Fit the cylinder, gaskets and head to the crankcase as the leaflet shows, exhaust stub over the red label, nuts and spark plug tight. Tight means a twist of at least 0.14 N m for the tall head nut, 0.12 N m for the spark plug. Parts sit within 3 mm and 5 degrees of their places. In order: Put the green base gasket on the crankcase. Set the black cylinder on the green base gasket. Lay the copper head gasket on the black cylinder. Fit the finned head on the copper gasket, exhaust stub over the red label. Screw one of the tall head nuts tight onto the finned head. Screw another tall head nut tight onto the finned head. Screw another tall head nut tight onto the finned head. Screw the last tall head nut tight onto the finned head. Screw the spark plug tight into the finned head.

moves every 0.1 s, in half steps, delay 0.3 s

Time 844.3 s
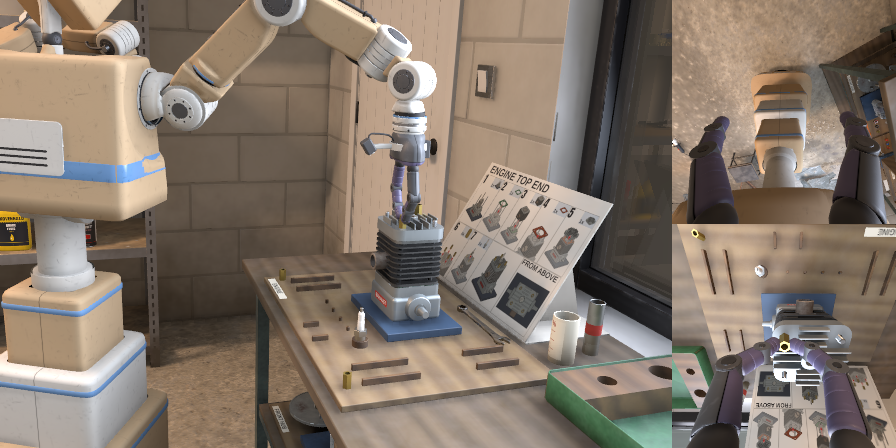C516 R535575537500600500484500599008t500488646i500512646e477482551 L380580651500600500598500482126t500575646i500426647e327502658

R497496496501618498500
R497496496501618498500
R497496496500618500500
R497496496500622500500
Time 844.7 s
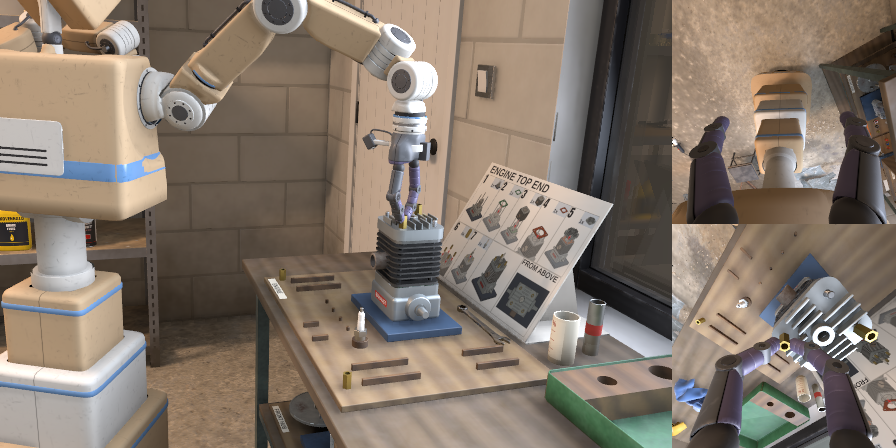C516 R534575537500600500564500577008t500488646i500512646e477485547 L380580651500600500598500482126t500575646i500426647e327502658

R497496496500620500500e510520490
R497496496500618500500
R497496496500614500500
R497496496500572500500
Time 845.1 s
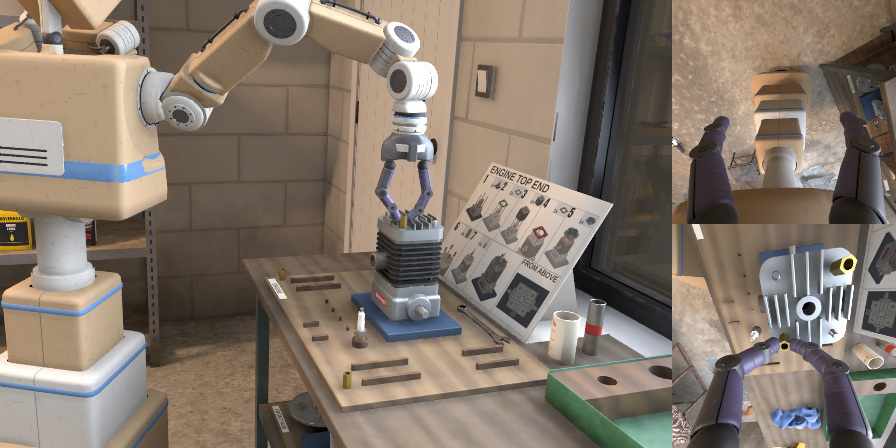C516 R535575537500600500600500503008t500488646i500512646e478489541 L380580651500600500598500482126t500575646i500426647e327502658

R497496496500528500500
hold
hold
R496492495t500510496i500485493
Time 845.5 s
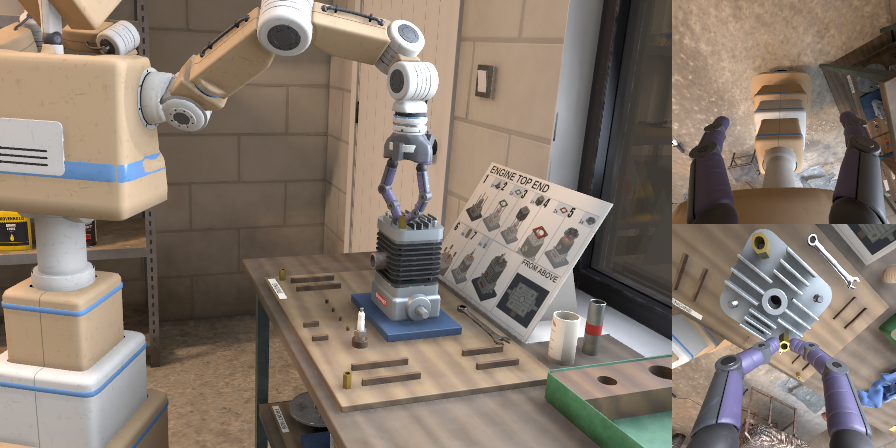C516 R535575537500600500577500436008t500488646i500512646e479492539 L380580651500600500598500482126t500575646i500426647e327502658

R496490495498490499500t500503499i500495498
R496490495498450499500t500499500i500501500
R496490495500404500500t500497500i500503500
R497494496500378500500t500496499i500505500
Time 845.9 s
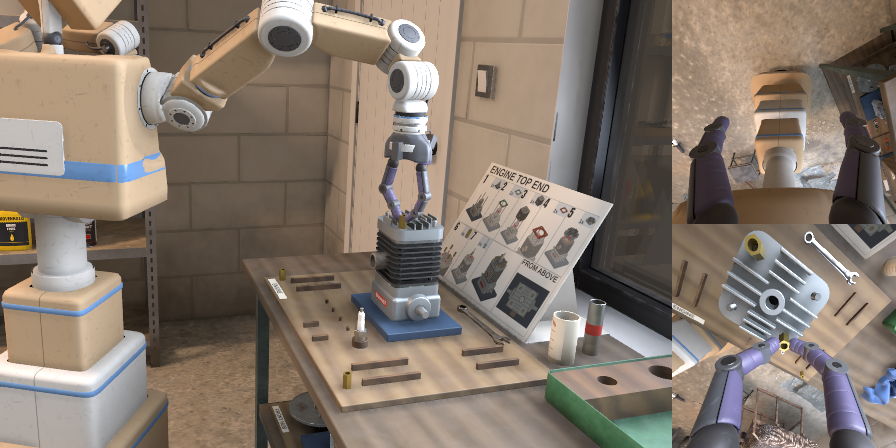C516 R535574537500600500577500436009t500487646i500512647e479492539 L380580651500600500598500482126t500575646i500426647e327502658

R498496499500372500500t500495499i500505499e501478528
R498498499500372500500t500497500i500503500
R498498499500374500500
R496498498500374500500
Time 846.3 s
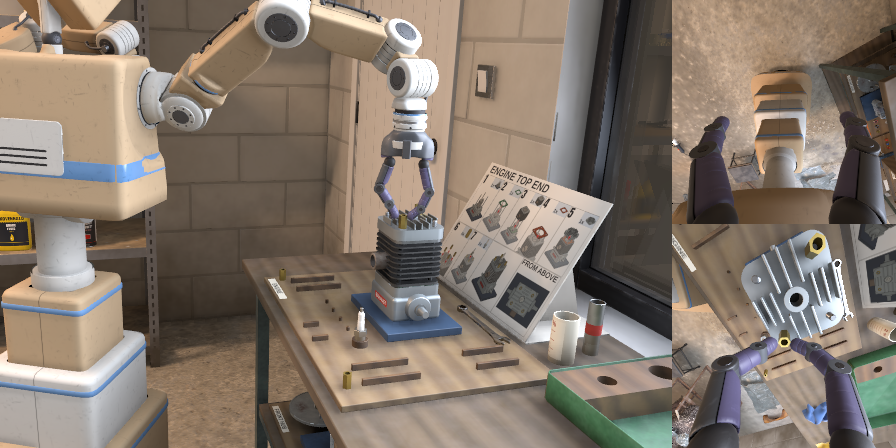C516 R535573536500600500600500496016t500483646i500516647e478489541 L379580651500600500598500482126t500575646i500426647e327502658

R496496498500374500500
R496496498500376500500
R498498499500376500500
R496498498500374500500
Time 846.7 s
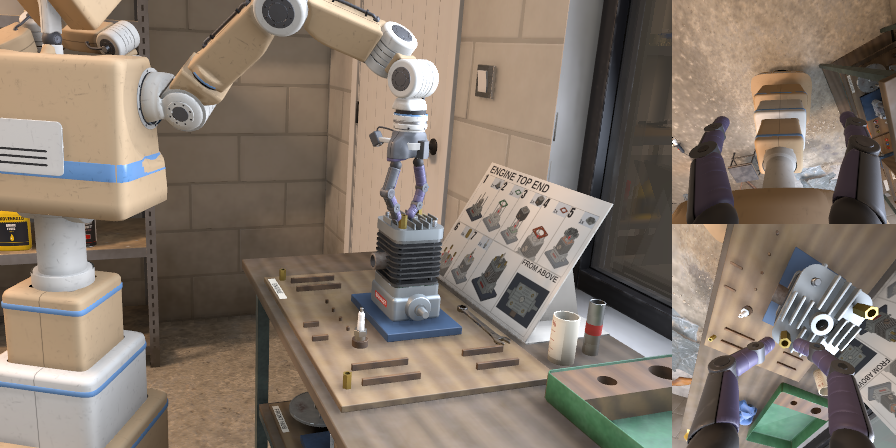C516 R535574536500600500566500575021t500481646i500518647e477485546 L380580651500600500598500482126t500575646i500426647e327502658

R496498498500374500500e506492531
R496496498500376500500
R496496498500376500500
R498496499503376499500
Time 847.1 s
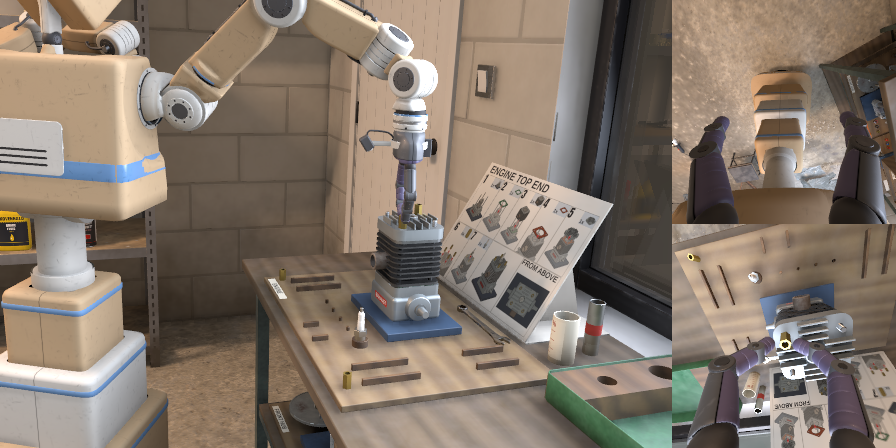C516 R535574536500600499472501596021t500481646i500518647e477482553 L380580651500600500598500482126t500575646i500426647e327502658

R498498499502374501500
R498498499500374500500
R496496498501376498500
R496496498501376498500
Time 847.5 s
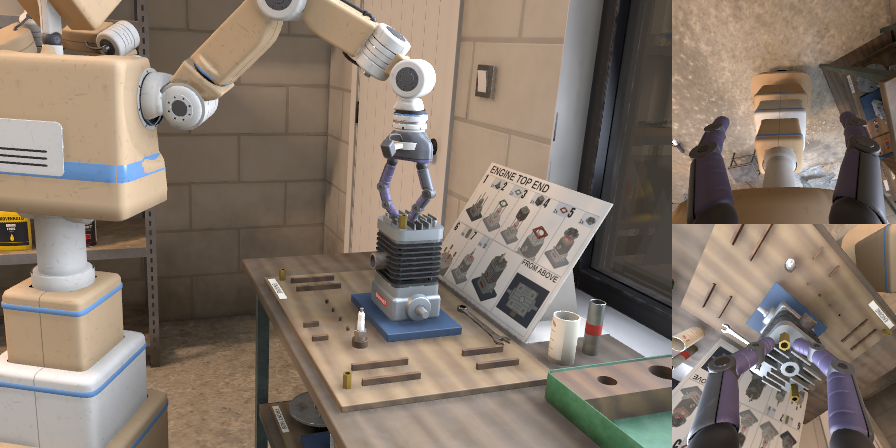C516 R535573536500600500412500548021t500481646i500518647e478481556 L380580651500600500598500482126t500575646i500426647e327502658

R496496498500374500500
R498498499500374500500
R496498498500376500500
R496496498501376498500
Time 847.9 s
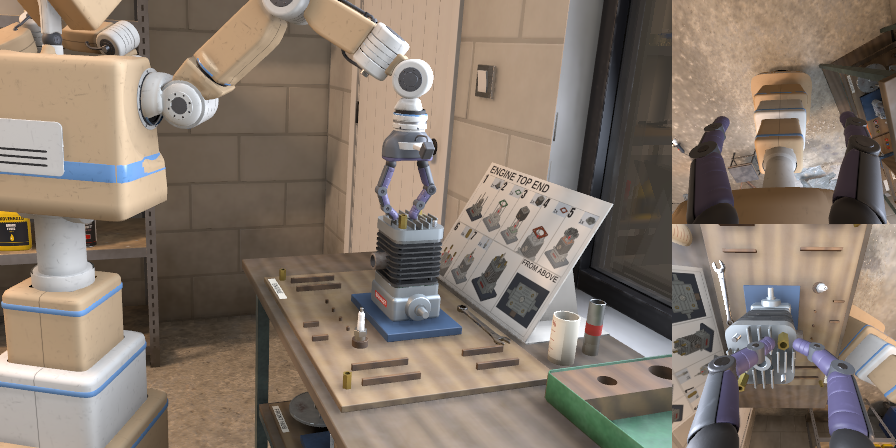C516 R535573536500600500412500452021t500481646i500518647e481482562 L380580651500600500598500482126t500575646i500426647e327502658

R496496498501384498500
R496498498500424500500
R498498499500470500500
hold
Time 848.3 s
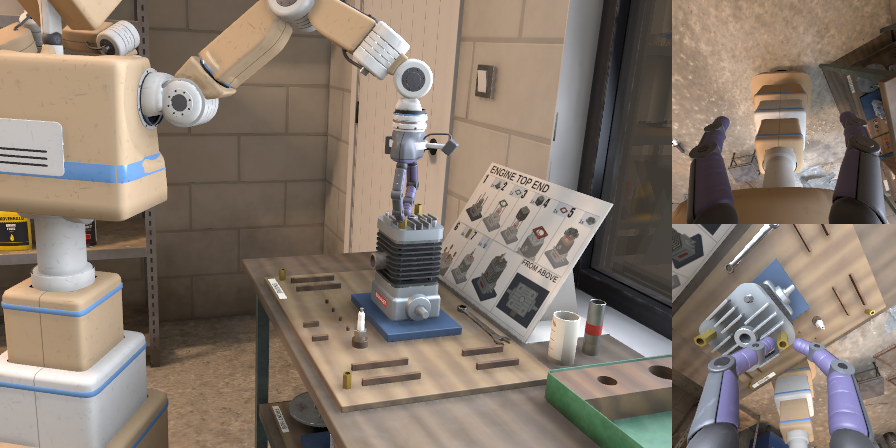C516 R535573536501600500470500405021t500481646i500518647e483483565 L380580651500600500598500482126t500575646i500426647e327502658

hold
Rt500505500i500495500
R496500498500500500500
R496504498t500506500i500495500
Rt500501500i500495500
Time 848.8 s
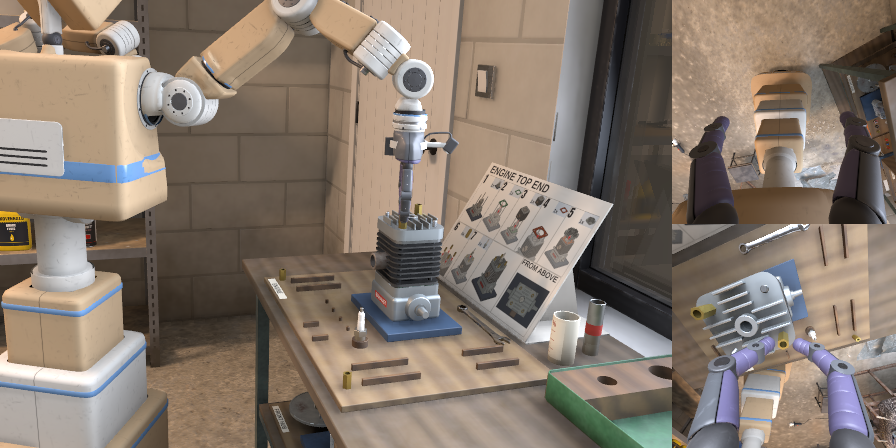C516 R535574536500600500493500400021t500481646i500518647e484484567 L380580651500600500598500482126t500575646i500426647e327502658

Ri500495500
Rt500503499i500498499
R496498498500506500500t500514494i500484492
R498498499502540501500t500525487i500469481
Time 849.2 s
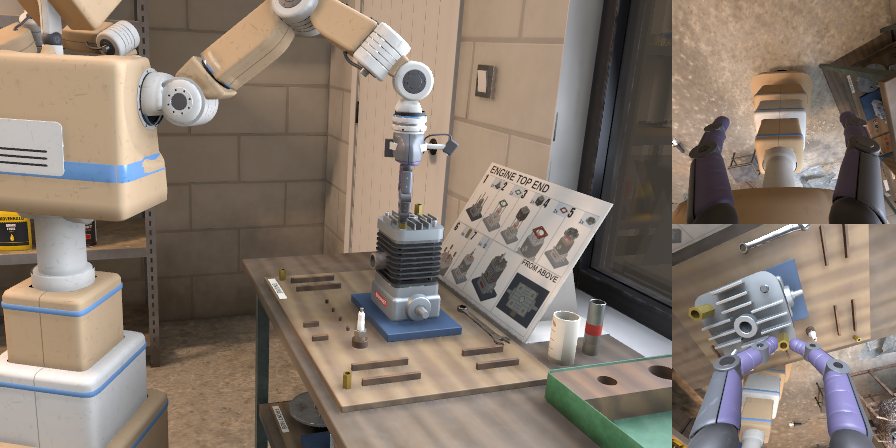C516 R535574537500600500493500400011t500486647i500513647e485484567 L380580651500600500598500482126t500575646i500426647e327502658

R496496498500578500500t500531481i500460472
R497496496501598498500t500530482i500461473
R497496496500604500500t500529483
R497496496500606500500
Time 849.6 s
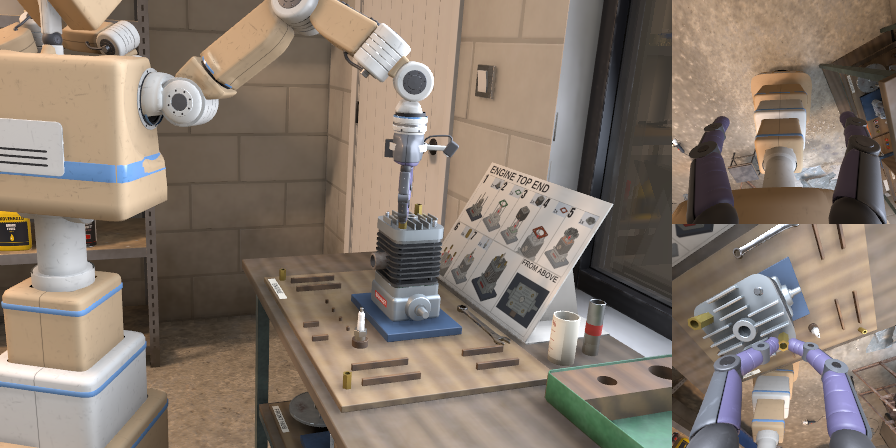C516 R535575537500600500467500406006t500488645i500511646e484484565 L380580651500600500598500482126t500575646i500426647e327502658

R497496496500604500500
R497494496498604499500e496498491
R497496496500604500500
R497496496500604500500
